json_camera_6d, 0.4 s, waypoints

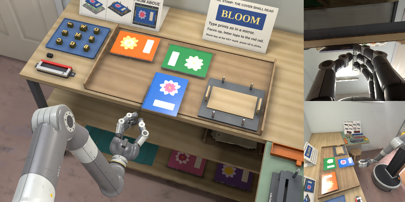R -64 82 1531, 30 -77 56, -95 -32 8, 10, tips 0 -16 176, 30 6 178, 0 17 178, -30 9 177. Base. Camera 1303, -1 -59 -81
{"arm": {"position": [-0.064, 0.082, 1.531], "rotation": [-0.116, 0.549, 0.828, -0.945, -0.316, 0.077], "gripper": 0.010, "thumb": [0.000, -0.016, 0.176], "index": [0.030, 0.006, 0.178], "middle": [0.000, 0.017, 0.178], "ring": [-0.030, 0.009, 0.177]}, "base": [0.000, 0.000, 0.000]}

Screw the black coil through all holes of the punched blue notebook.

{"arm": {"position": [-0.064, 0.082, 1.531], "rotation": [-0.801, 0.116, 0.588, -0.521, -0.621, -0.586], "gripper": 0.000, "thumb": [0.000, -0.008, 0.172], "index": [0.030, 0.002, 0.176], "middle": [0.000, 0.011, 0.176], "ring": [-0.030, 0.006, 0.176]}, "base": [0.000, 0.000, 0.000]}
